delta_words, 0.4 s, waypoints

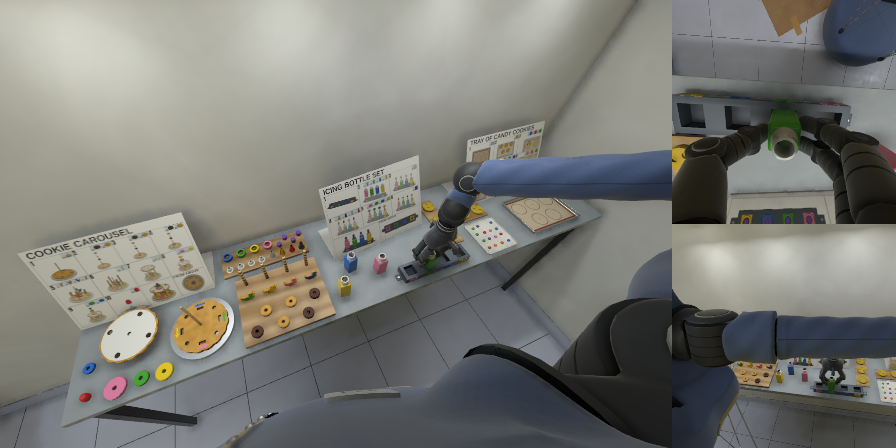R 340 813 512, -1 100 0, -93 -1 -37, 32, tips 0 -28 176, 15 27 178, -15 26 178. Base. Head -15 50. Camera 884, 0 77 64, 100 0 0

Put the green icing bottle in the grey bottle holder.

R down 10 near 2 tipaway 0 close 15t500523491i500482494m500482494 B500500500 E501500
